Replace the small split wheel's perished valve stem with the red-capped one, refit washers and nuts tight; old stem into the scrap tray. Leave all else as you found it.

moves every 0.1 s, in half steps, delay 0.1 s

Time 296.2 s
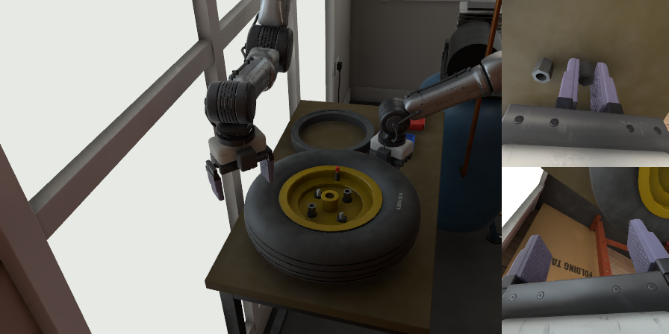C536 R480645435500600500591500541094e500609513 L573706509500600500571500430017e642617498

hold
hold
Le497500485
Le491498464
Le484494447
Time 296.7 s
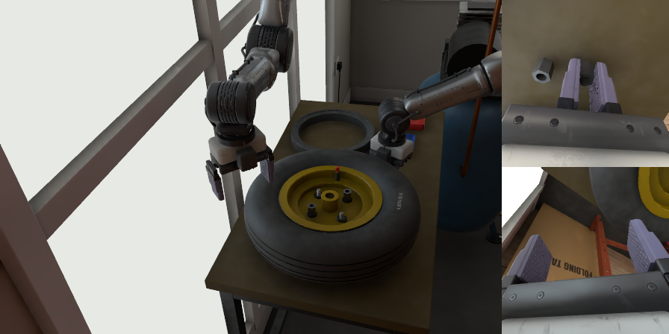C536 R480645435500600500591500541094e500609513 L573706509500600500571500430016e641617497

L498500499e480492443
L500500500500500500500e474490444
Le473490445
Le469488447
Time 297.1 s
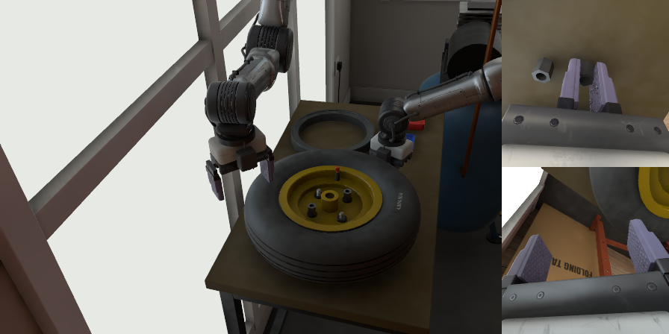C536 R480645435500600500591500541094e500609513 L573706509500600500571500430016e638615486

Le465488449
L500492500e473488458
L500480500e492490472
L500462500e510492479
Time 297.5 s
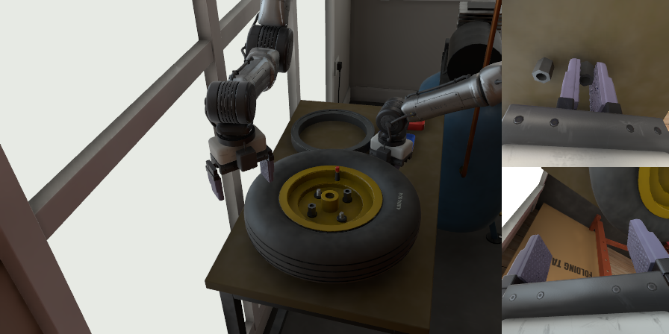C536 R480645435500600500591500541094e500609513 L573705509500600500571500430016e632613476

L500442500e519490477
L497420497500496500500e522488471
L490404494500488500500e522486471
L476400482500470500500e515490479
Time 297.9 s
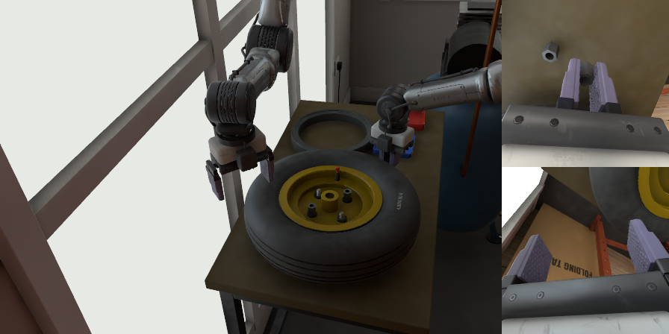C536 R480645435500600500591500541094e500609513 L573694509500600500572500431016e635611471

L458404469500448500500e506496492
L438420455500426500500e492504509
L422438447500406500500e476512525
L413462442500394500500e462518538
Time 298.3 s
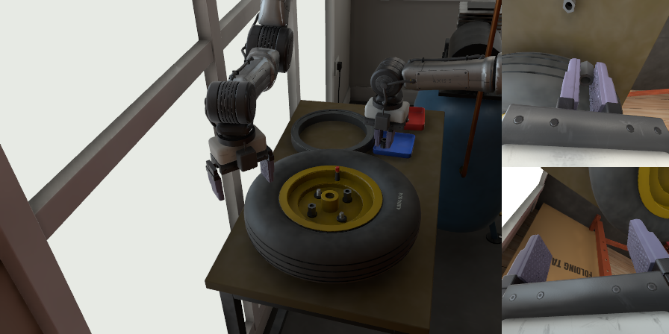C536 R480645435500600500591500541094e500609513 L565675504500600500591500458016e637610469

L413482439498388499500e451520545
L413496439498388499500e442520550
L411500438500388500500e432516549
L411502438499390502500e424510549
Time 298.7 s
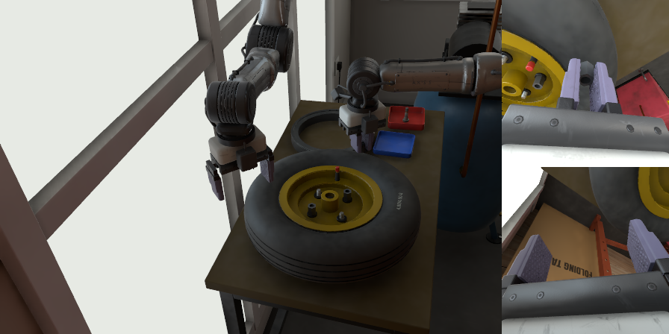C536 R480645435500600500591500541094e500609513 L547669491501600500594499534016e627613477

L414504437499390502500e417502545
L420510442497396500500e415496538
L429518450498410499500e418488525
L445522463499432502500e434486509
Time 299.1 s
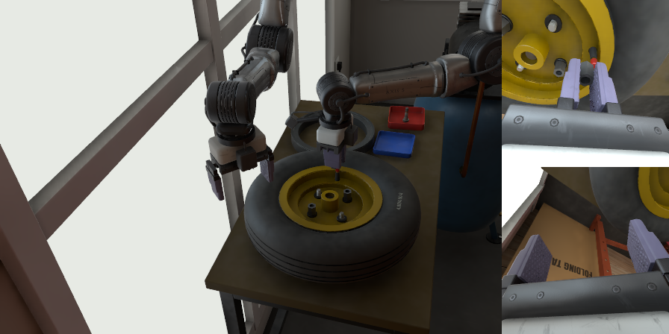C536 R480645435500600500591500541094e500609513 L530670479500600500543499590016e610614486

L464522474499454502500e454488508
L482518484499476502500e473494514
hold
L498502499500498500500
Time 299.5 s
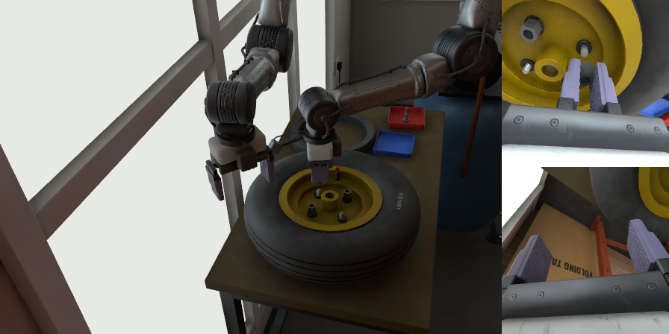C536 R480645435500600500591500541094e500609513 L521675473500600500508500600016e600612489

L500500500
hold
L499504502
L500510500e499500492
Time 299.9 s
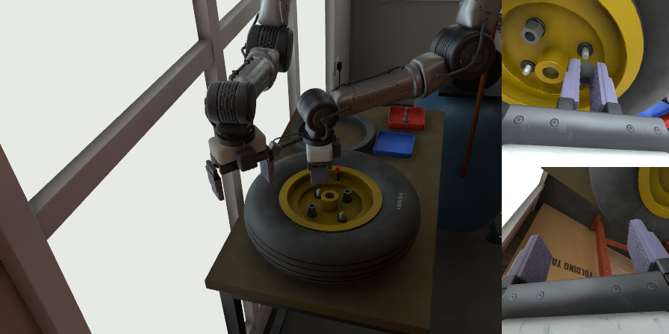C536 R480645435500600500591500541094e500609513 L521675473500600500507500600016e599612489

L500518500e499496483
L501526498e496494483
L500526500e493494489
L499522502e494496492
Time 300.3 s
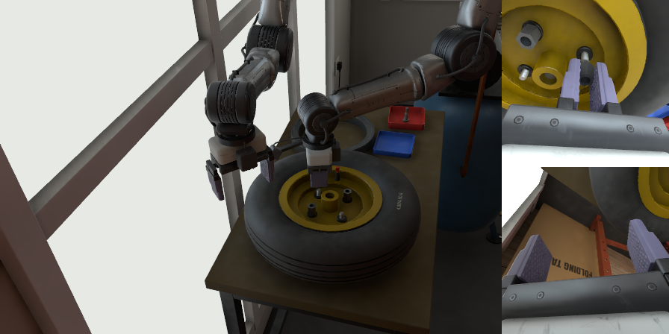C536 R480645435500600500591500541094e500609513 L521678473500600500507500600016e599611487

L499516502e496496489
L500512500e498496487
L500506500e499498489
hold
